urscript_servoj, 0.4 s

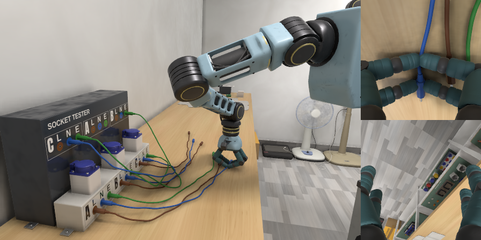R joints 146 68 -121 127 118 -97 -35, 345 -250 358, 0 0 -100, 0 100 0, 112, tips 19 -66 131, 19 66 131, -19 66 131, -19 -66 131. L joints 36 70 -78 121 53 -68 -75, 312 267 -9, -2 1 -100, 67 74 0, 0, tips 19 5 108, 19 -7 108, -19 -11 107, -19 10 107. Torso joints 750. Base. Camera -498 688 416, 93 -27 -26, -27 -96 0
servoj([2.5417, 1.1950, -2.1052, 2.2230, 2.0605, -1.6851, -0.6079]) # right
rq_move(0) # right
set_thumb([0.019, -0.066, 0.131]) # right
set_index([0.019, 0.066, 0.131]) # right
set_middle([-0.019, 0.066, 0.131]) # right
set_ring([-0.019, -0.066, 0.131]) # right
servoj([0.6314, 1.2193, -1.3592, 2.1178, 0.9302, -1.1937, -1.3172]) # left
rq_move(255) # left
set_thumb([0.019, 0.005, 0.108]) # left
set_index([0.019, -0.007, 0.108]) # left
set_middle([-0.019, -0.011, 0.107]) # left
set_ring([-0.019, 0.010, 0.107]) # left
set_torso([0.750])
set_base([0.000, 0.000, 0.0000])

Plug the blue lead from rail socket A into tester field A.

servoj([2.5423, 1.1958, -2.1051, 2.2239, 2.0606, -1.6855, -0.6075]) # right
servoj([0.6482, 1.2514, -1.3416, 2.1651, 0.9581, -1.2214, -1.3118]) # left
set_thumb([0.019, -0.003, 0.102]) # left
set_index([0.019, 0.006, 0.098]) # left
set_middle([-0.019, 0.001, 0.099]) # left
set_ring([-0.019, -0.001, 0.099]) # left
set_base([0.000, 0.000, -0.0003])
